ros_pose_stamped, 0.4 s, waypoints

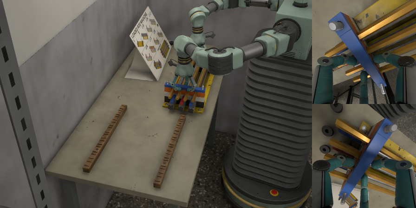R 493 46 90, -10 3 -99, -18 98 5, 41, tips 0 -32 133, 23 14 132, -22 14 132. L 432 381 92, -6 2 -100, 19 -98 -3, 40, tips 0 32 133, 21 -14 132, -23 -13 131. Base. Camera -139 1824 1119, 37 -72 -58, -89 -45 0
right_pose: {position: {x: 0.4926, y: 0.0464, z: 0.0902}, orientation: {x: 0.091, y: -0.995, z: -0.022, w: 0.046}}
right_gripper: {position: 0.0409}
right_thumb: {thumb_x: 0.0000, thumb_y: -0.0325, thumb_z: 0.1331}
right_index: {index_x: 0.0227, index_y: 0.0137, index_z: 0.1317}
right_middle: {middle_x: -0.0223, middle_y: 0.0138, middle_z: 0.1318}
left_pose: {position: {x: 0.4318, y: 0.3809, z: 0.0920}, orientation: {x: -0.995, y: -0.095, z: 0.031, w: 0.014}}
left_gripper: {position: 0.0399}
left_thumb: {thumb_x: 0.0000, thumb_y: 0.0323, thumb_z: 0.1330}
left_index: {index_x: 0.0210, index_y: -0.0137, index_z: 0.1320}
left_middle: {middle_x: -0.0229, middle_y: -0.0135, middle_z: 0.1311}
base: {forward: 0.0000, left: 0.0000, turn_left: 0.000}

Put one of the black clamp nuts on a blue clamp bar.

right_pose: {position: {x: 0.4936, y: 0.0426, z: 0.1129}, orientation: {x: 0.093, y: -0.994, z: -0.022, w: 0.045}}
right_gripper: {position: 0.0468}
right_thumb: {thumb_x: 0.0000, thumb_y: -0.0315, thumb_z: 0.1328}
right_index: {index_x: 0.0264, index_y: 0.0155, index_z: 0.1321}
right_middle: {middle_x: -0.0273, middle_y: 0.0161, middle_z: 0.1324}
left_pose: {position: {x: 0.4311, y: 0.3809, z: 0.0985}, orientation: {x: -0.995, y: -0.095, z: 0.031, w: 0.015}}
left_gripper: {position: 0.0462}
left_thumb: {thumb_x: 0.0000, thumb_y: 0.0324, thumb_z: 0.1321}
left_index: {index_x: 0.0268, index_y: -0.0157, index_z: 0.1329}
left_middle: {middle_x: -0.0270, middle_y: -0.0152, middle_z: 0.1323}
base: {forward: 0.0000, left: -0.0001, turn_left: 0.000}
